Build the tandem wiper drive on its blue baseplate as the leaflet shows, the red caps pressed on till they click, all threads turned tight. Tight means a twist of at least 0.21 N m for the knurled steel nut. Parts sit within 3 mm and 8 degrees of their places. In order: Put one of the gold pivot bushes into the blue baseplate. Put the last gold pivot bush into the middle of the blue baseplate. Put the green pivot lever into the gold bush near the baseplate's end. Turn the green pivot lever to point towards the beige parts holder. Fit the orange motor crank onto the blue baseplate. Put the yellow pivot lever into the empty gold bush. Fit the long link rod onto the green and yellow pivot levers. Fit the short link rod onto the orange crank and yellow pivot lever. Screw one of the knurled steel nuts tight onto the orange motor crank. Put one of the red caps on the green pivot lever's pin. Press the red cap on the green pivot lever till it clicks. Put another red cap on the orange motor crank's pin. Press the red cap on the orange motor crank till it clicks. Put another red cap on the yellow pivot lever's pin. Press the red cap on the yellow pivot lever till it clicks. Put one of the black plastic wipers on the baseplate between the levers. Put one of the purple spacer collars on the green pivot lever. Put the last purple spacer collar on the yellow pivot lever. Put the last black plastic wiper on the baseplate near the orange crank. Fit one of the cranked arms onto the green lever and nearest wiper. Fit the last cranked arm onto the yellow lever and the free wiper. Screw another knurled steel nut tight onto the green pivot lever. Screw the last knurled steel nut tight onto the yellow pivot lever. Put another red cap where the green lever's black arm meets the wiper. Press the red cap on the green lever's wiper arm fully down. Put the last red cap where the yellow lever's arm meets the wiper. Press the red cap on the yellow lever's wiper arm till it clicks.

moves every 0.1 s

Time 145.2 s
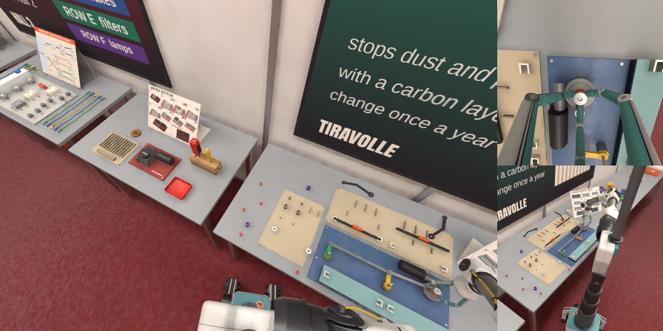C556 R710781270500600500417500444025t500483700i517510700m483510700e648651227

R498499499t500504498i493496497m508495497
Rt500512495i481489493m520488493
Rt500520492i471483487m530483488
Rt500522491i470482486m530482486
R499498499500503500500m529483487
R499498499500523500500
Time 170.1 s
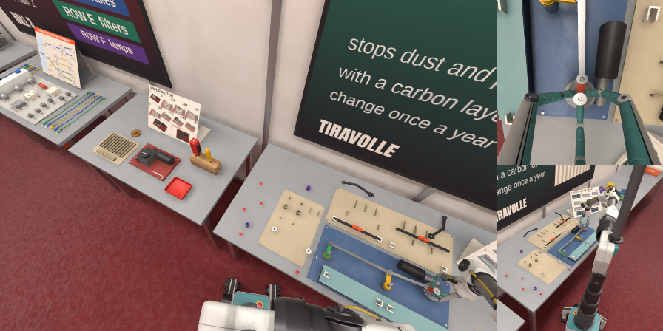C556 R709782270500600500581500559025t500481700i516509700m483510700e648651228

Rt500505500i499499499
Rt500508497i489493495m512493495
Rt500514494i480488491m522488491
Rt500516493i477486490m524486490
Rm522487491
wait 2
Ri478487491
hold
R498497499
R498496499
hold
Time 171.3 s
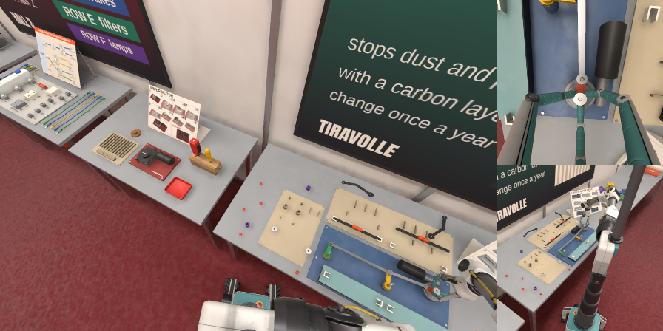C556 R709782270500600500581500559021t500484699i514509699m485510699e648651228

hold
R498497499500512500500t500516494i477486490m522485490
R498497499500523500500
R498497499500530500500t500519494i474485489m525483489
R498496500500529500500t500521492i469485486m527482487
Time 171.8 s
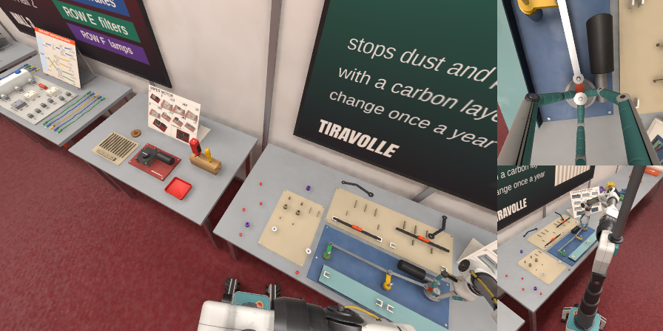C556 R709782270500600500593500538021t500484698i517506700m487510699e647651228

R498496500500521500500t500522492i466486485m527481487
Ri465488485m524479488
Ri464490485m522478488
hold
Ri463491485m522477488
hold
